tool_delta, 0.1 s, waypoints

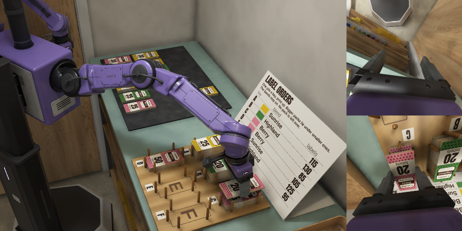R 203 885 788, 16 98 6, -34 0 94, 57. L -492 896 1523, 0 100 0, -64 0 77, 94. Base. Camera 1831, 0 62 79, 100 0 0

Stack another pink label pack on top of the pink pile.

R504502525500500500490 L500500500500500500500 B500500500
